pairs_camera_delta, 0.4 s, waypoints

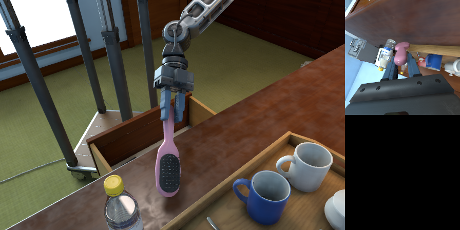R -2 4 684, -6 97 -23, 89 16 43, 28. Camera 580, -5 -77 -63

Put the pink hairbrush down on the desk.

position x=+4 y=+24 z=-20 rotation rx=-4.3 ry=+35.6 rz=+3.7 grip=-27
